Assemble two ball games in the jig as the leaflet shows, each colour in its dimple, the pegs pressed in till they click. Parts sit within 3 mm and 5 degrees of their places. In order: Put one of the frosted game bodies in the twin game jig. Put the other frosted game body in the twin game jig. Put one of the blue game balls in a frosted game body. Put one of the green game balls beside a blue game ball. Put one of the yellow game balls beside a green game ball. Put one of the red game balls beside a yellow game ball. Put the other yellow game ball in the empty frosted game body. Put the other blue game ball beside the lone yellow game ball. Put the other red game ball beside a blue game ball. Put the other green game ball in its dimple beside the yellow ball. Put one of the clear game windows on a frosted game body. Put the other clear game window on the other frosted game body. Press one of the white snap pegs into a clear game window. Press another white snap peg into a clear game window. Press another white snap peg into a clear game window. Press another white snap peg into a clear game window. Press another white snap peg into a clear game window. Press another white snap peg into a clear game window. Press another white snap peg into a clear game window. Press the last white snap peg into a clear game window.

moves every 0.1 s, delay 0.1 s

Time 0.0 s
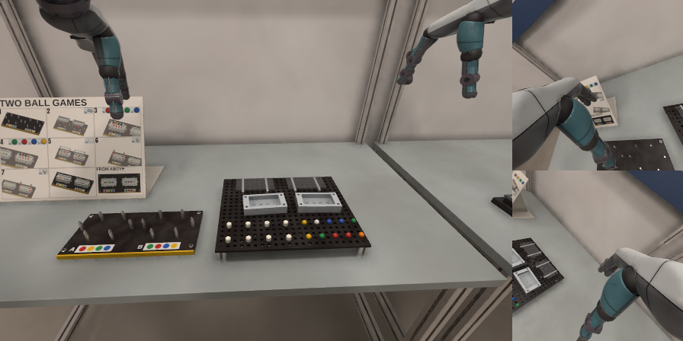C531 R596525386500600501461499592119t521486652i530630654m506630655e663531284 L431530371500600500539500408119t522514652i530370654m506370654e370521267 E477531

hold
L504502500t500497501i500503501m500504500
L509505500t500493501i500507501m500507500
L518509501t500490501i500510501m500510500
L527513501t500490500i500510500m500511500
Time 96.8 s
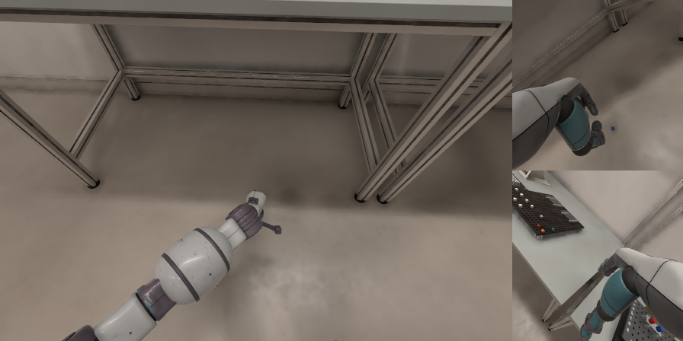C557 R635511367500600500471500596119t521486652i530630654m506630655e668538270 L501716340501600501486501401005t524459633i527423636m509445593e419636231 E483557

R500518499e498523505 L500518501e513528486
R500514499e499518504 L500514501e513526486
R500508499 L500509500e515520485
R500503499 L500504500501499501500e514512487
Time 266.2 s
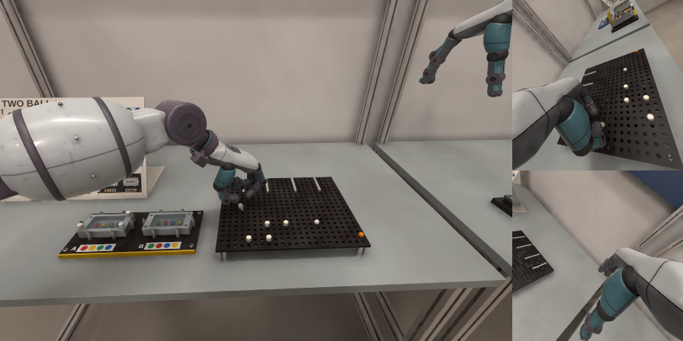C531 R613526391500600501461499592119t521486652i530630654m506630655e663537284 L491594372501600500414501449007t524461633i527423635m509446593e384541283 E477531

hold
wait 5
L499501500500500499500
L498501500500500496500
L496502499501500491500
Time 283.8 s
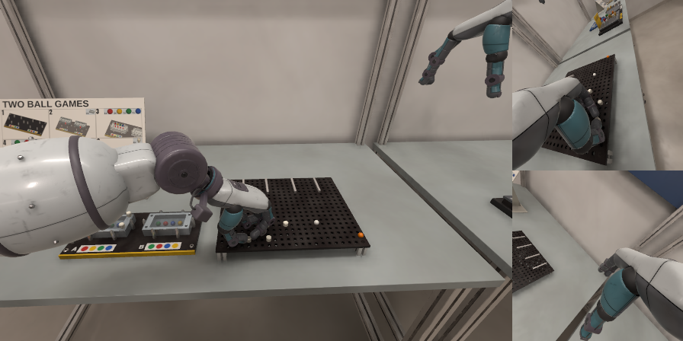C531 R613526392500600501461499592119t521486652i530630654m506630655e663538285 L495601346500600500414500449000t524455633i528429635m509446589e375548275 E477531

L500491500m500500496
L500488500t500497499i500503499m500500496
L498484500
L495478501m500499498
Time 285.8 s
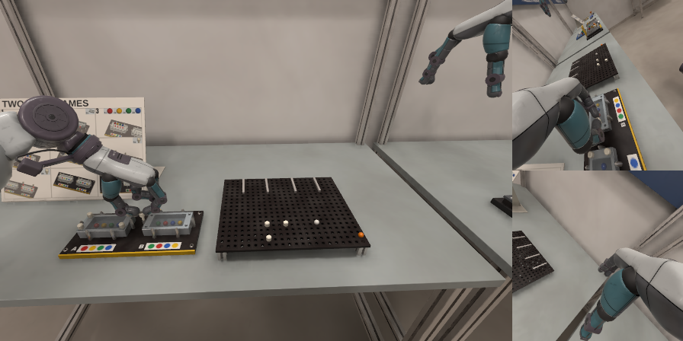C531 R613526392500600501461499592119t521486652i530630654m506630655e663537285 L434593357500600500403500475000t524456634i527430636m509445579e359550255 E477531

L500503500t500497498m500500501
Li501503498m500501502
L500501500
Lm500500502
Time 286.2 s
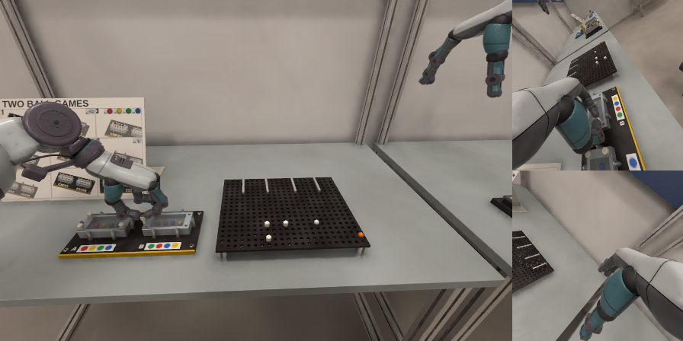C531 R613526392500600501461499592119t521486652i530630654m506630655e663537285 L434595357499600500403499474000t524456633i527430636m509444580e359551255 E477531

hold
L500501500501500499500
L500503499502500498500
L500505499
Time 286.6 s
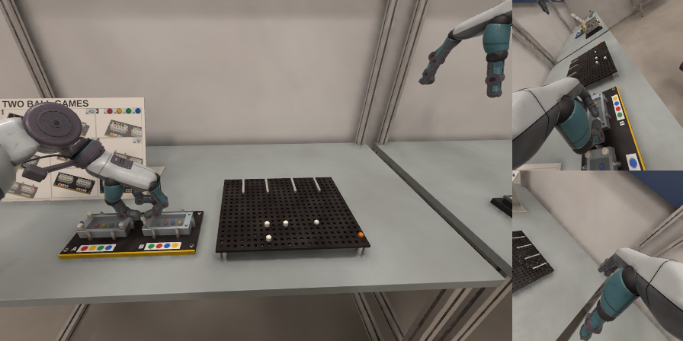C531 R613526392500600501461499592119t521486652i530630654m506630655e663537285 L434595357499600500403499474000t524456633i528430635m509444582e359551255 E477531

L500505500501501499500
L500504501
L500505501500500500500
L500504500
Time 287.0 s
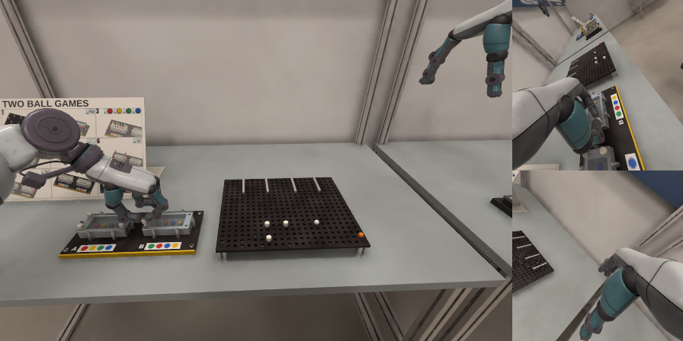C531 R613526392500600501461499592119t521486652i530630654m506630655e663537285 L434597357501600502403501475000t524456633i528430635m509444582e358553254 E477531

Li500504498
L500502500t501495499m500500499
Li501505498m500500498
Lt501494498i501506497
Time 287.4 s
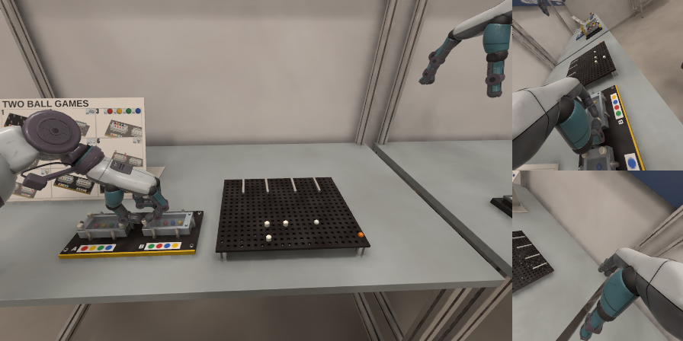C531 R613526392500600501461499592119t521486652i530630654m506630655e663537285 L434597357501600502403501475000t524456633i527430635m509444581e358554254 E477531

L500503500t501493497m500500498
L500506500i501507496
L500509500
L500510500
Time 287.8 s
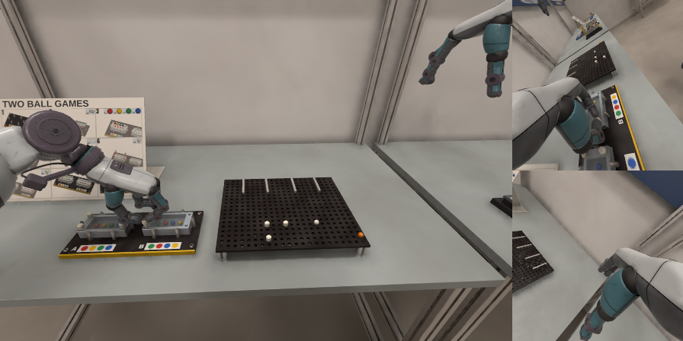C531 R613526392500600501461499592119t521486652i530630654m506630655e663537285 L434598357501600502403501475000t524456633i527430635m509444579e358554254 E477531

L500510500e500500500
L500511500
L500511500
hold
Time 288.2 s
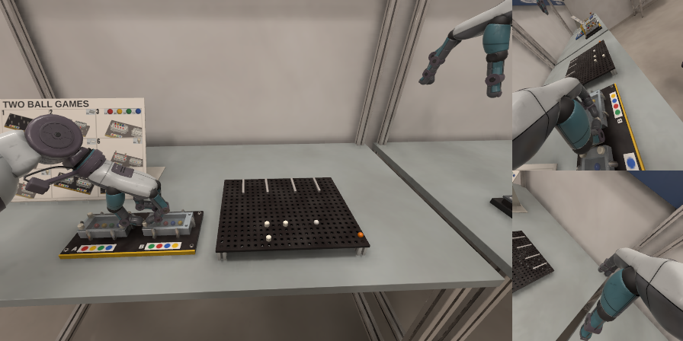C530 R613526392500600501461499592119t521486652i530630654m506630655e662538285 L434600357501600502403501475000t524456633i527430635m509444579e358554254 E477531

L500505500
L500503500
L500502500
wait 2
L500501500t501494499i501505498
Lt500498499i500502499
Lt500501500i500500499
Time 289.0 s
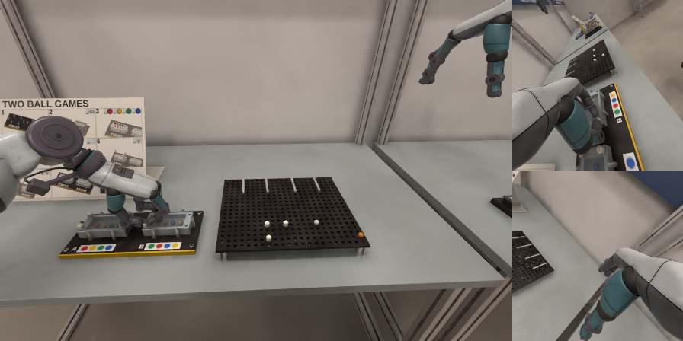C531 R613526392500600501461499592119t521486652i530630654m506630655e663537285 L434600357501600502403501475000t524456633i527430635m509444579e358554253 E477531

Li500499500
Lt500502500
Lt500502500i500498500
Lt500504500i499496500
L500500500t500505500i499496500
L500497500t500503500i499496500m500501503
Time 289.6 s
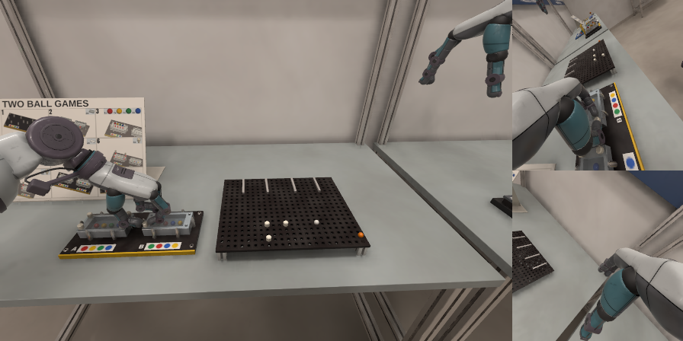C531 R613526392500600501461499592119t521486652i530630654m506630655e663537285 L434600357501600502403501475004t524459633i527426635m509444579e358554253 E477531

L500493500t500501500m500501508
L502487500i500498500m500502509
L505481500m500500509
L515479500m500500506
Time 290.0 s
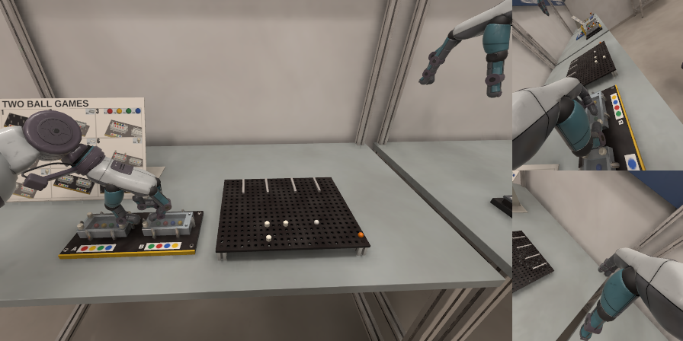C531 R613526392500600501461499592119t521486652i530630654m506630655e663537285 L435597357501600502403501475006t524461633i526423635m509446587e358553254 E477531

L531484501e507489512
L545491501500499500500m500500502
L551497501500497500500
L553499501500494500500e514496519
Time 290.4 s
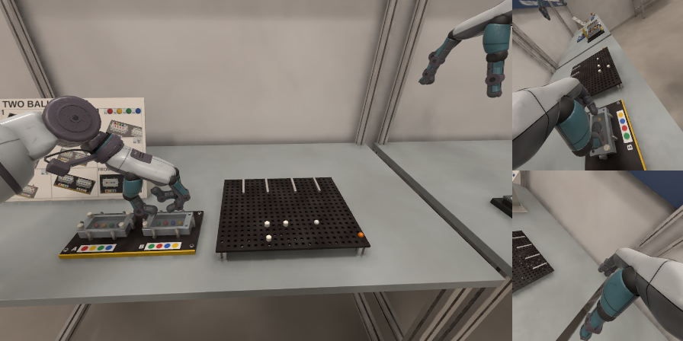C531 R613526392500600501461499592119t521486652i530630654m506630655e663537285 L449591357501600501403501474007t524461633i527423635m509446592e361550259 E477531

L553500500500493500500e515493520
L553499500500494500500e517493521
L554500500500494499500e519494522
L555499501500494499500e521493523
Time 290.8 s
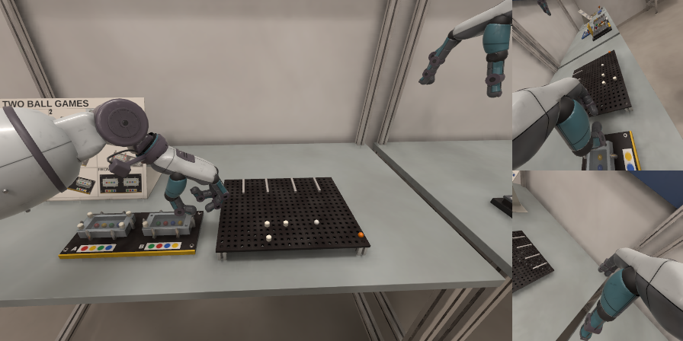C531 R613526392500600501461499592119t521486652i530630654m506630655e663537285 L471591357500600501406500465007t524461633i527423635m509446593e368547268 E477531

L554501501500494500500e523493524
L553500501501494500500e526492525
L552500501501493499500e525492523
L546503500500493499500e525494521
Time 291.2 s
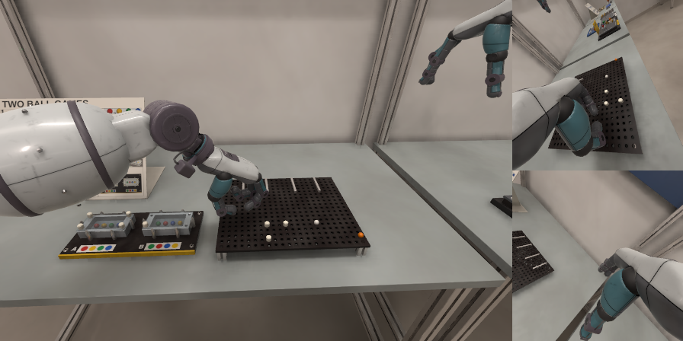C531 R613526392500600501461499592119t521486652i530630654m506630655e663537285 L493591358500600500410500457007t524461633i527423635m509446593e378544278 E477531

L535509500500494500500e520498516
L521512501501495500500
L509514500
L502512500
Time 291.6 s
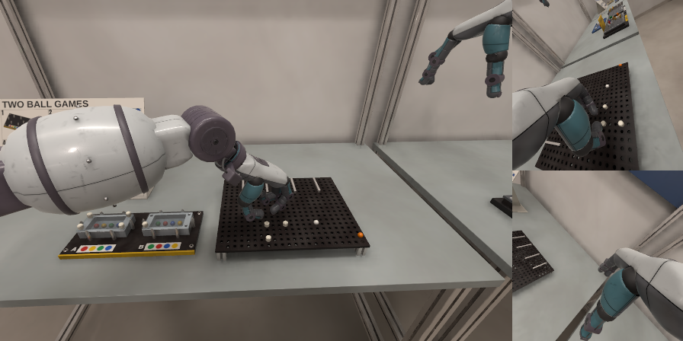C531 R613526392500600501461499592119t521486652i530630654m506630655e662537285 L506595358500600500414500450007t524461633i527423635m509446593e387542285 E477531

L499508500
L499505500
hold
hold
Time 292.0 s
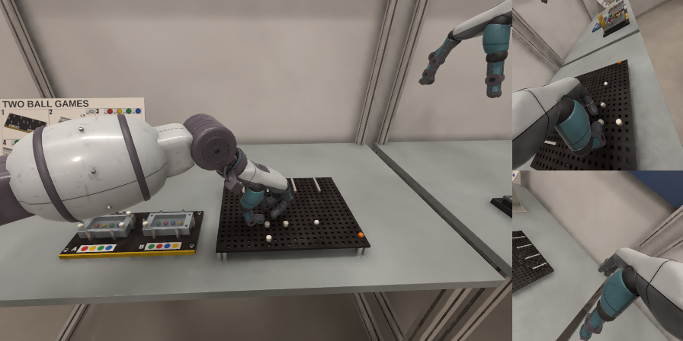C531 R613526392500600501461499592119t521486652i530630654m506630655e663538285 L506598358500600500414500449007t524461633i527423635m509446593e387545285 E477531

hold
L500504500
L500508499499499499500
L500509499
L500507500500500500500
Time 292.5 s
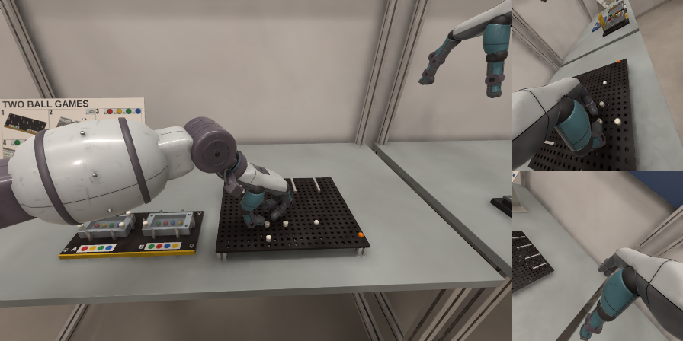C531 R613526392500600501461499592119t521486652i530630654m506630655e663538285 L506599358500600500414500449007t524461633i527423635m509446593e387546285 E477531

L500504500
hold
hold
Lt500498500i500501500
Lt500495500i500505500
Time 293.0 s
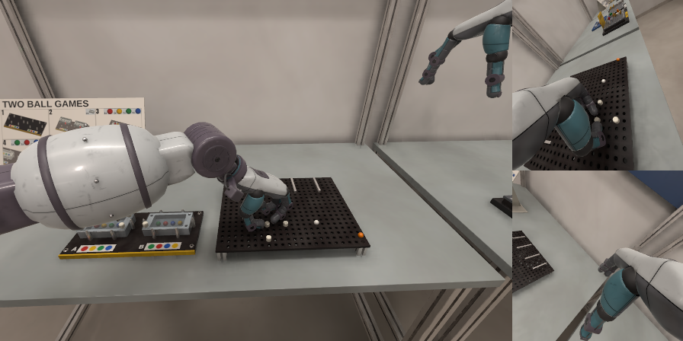C531 R613526392500600501461499592119t521486652i530630654m506630655e663538285 L506601358500600500414500449006t524461633i527423635m509446593e387547285 E477531

hold
Li500505500
Lt500497500i501505500
Li501505500
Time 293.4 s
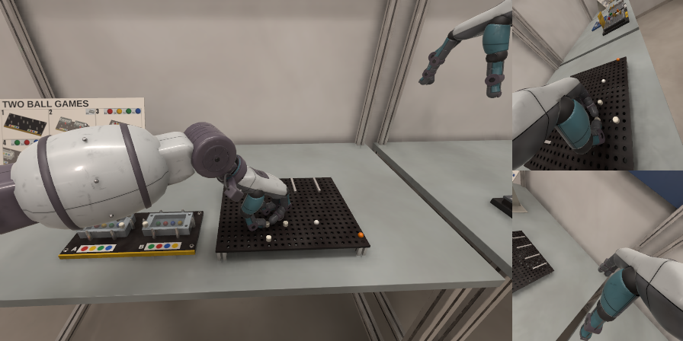C531 R613526392500600501461499592119t521486652i530630654m506630655e663538285 L506601358500600500414500449000t524457633i527428635m509446593e387547285 E477531

Lt500502500i500500501
Lt500499499i500502499m500500499
Lt500498499i500502498m500500497
Lt501496499i501504498m500500496
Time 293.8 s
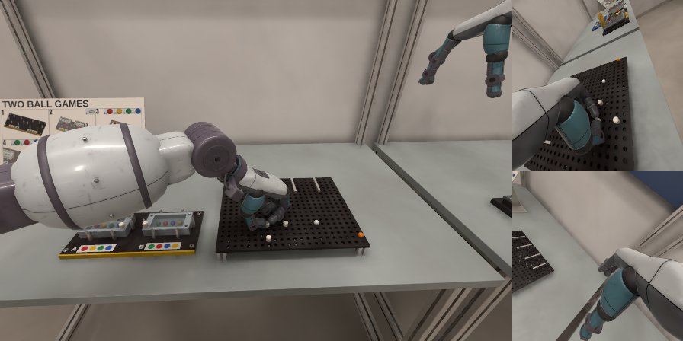C531 R613526392500600501461499592119t521486652i530630654m506630655e663538285 L506601358500600500414500449000t524456633i527430636m509446592e387547285 E477531

L500499500m500500496
L500497500i501505498m500500496
L500494500t501495498m500500496
L500490500t500497498i500503498m500500496e499491500
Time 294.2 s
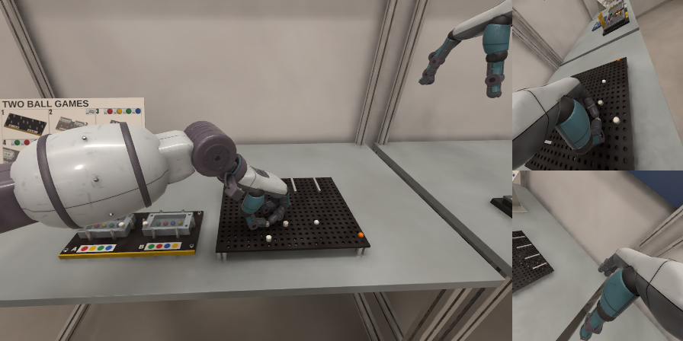C531 R613526392500600501461499592119t521486652i530630654m506630655e663538285 L506600358500600500414500449000t524456633i528430636m509446587e387547285 E477531

L500486500m500500496
L497480500m500499497
L491477500t500497499
L476480500
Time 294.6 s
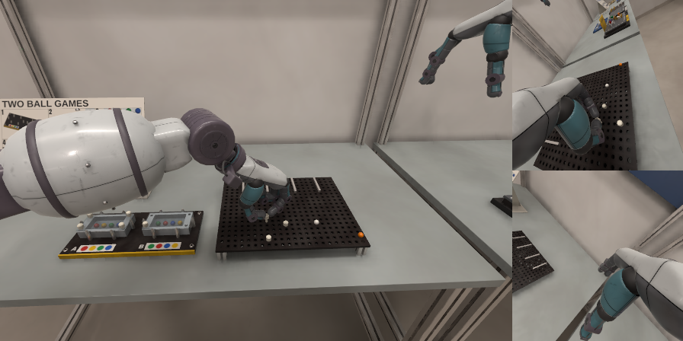C531 R613526392500600501461499592119t521486652i530630654m506630655e663537285 L505593357500600500414500449000t524456633i527430635m509445582e386543285 E477531

L460486500e477495481
L450493500499504500500t501496499i501504499e472500476
L448497501499508500500e475506477
L448500501499509501500t501496498i501504498m500500499e477510477
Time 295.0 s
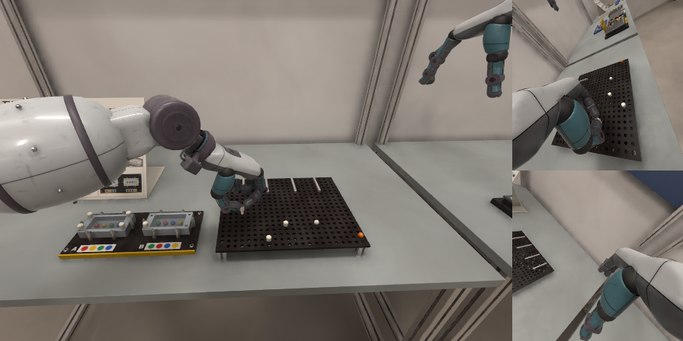C531 R613526392500600501461499592119t521486652i530630654m506630655e663538285 L489588358500600500412500452000t524456633i527430636m509445582e378541278 E477531

L448499501500509501500t501495497i501505497m500500498e480509479
L448501500499510501500t501494497e481508479
L451502500499510501500i501506497m500499498e485507483
L461506501499510501500t501493497e491508489
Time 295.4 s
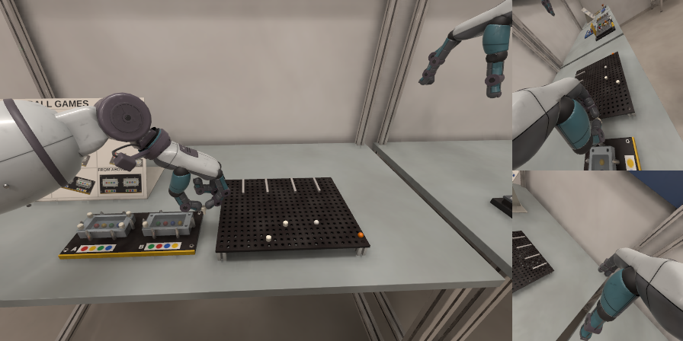C531 R613526392500600501461499592119t521486652i530630654m506630655e663538285 L467588358500600500406500465000t524456633i528430636m509445580e369545268 E477531

L474511500499509501500i501507496e496509495
L488514500499506501500e499508498
L496514501t500494497i501506497e501506500
L500510501t500496498i501504498
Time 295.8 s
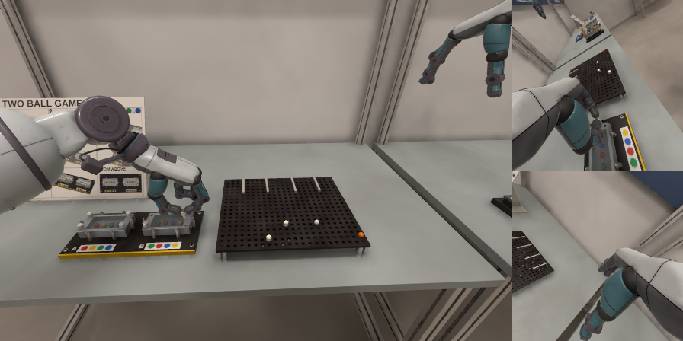C531 R613526392500600501461499592119t521486652i530630654m506630655e663538285 L458593358499600500403499475000t524456633i527430636m509444579e366549265 E477531

L500506500i500503498m500501501
Lm500501502
L500501500
hold
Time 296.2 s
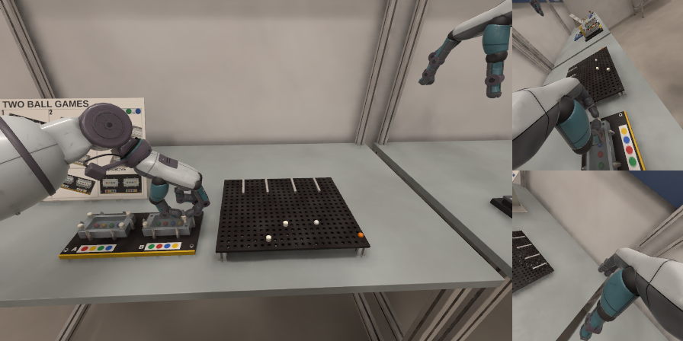C531 R613526392500600501461499592119t521486652i530630654m506630655e663538285 L458595358499600500403499475000t524456633i527430636m509445580e366550265 E477531

hold
L501502500502500502500
L501504499503500503500
L501504499
L500504500501500501500
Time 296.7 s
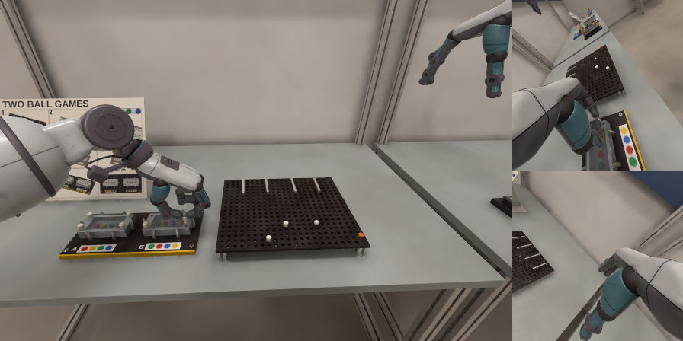C531 R613526392500600501461499592119t521486652i530630654m506630655e663538285 L458596358496600502403497475000t524456633i527430636m509445581e366550265 E477531

L500506500
L500506500
hold
hold
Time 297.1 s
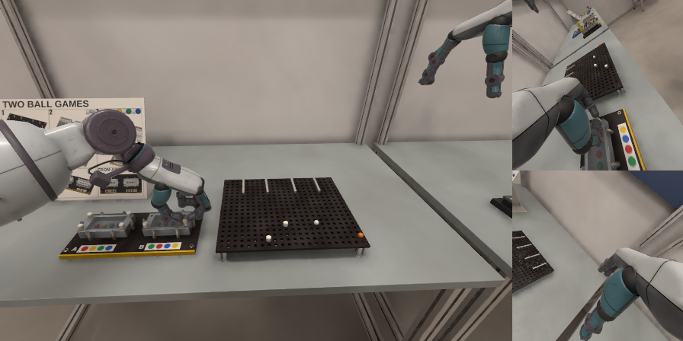C531 R613526392500600501461499592119t521486652i530630654m506630655e663538285 L458598358496600503403497475000t524456633i527430635m509445581e366551265 E477531

Lt500495498i501505498m500500499
hold
L500502500t500493497i501506497
L500505500t501493497i501507497m500499499
